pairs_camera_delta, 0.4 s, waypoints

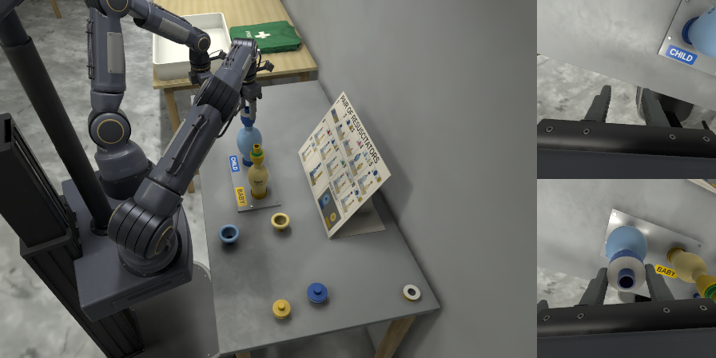R -70 -229 1315, 1 69 72, 58 58 -57, 50. L -227 -293 1411, 2 69 72, 44 64 -63, 42. Base. Camera 1749, -1 -70 -72

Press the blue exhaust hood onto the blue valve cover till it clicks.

R: position x=+0 y=-4 z=-4 rotation rx=-0.3 ry=-0.2 rz=+0.1 grip=-13 | L: position x=+0 y=+0 z=+0 rotation rx=+0.1 ry=+0.0 rz=+0.0 | base forward=+0 left=+0 turn_left=+0.0
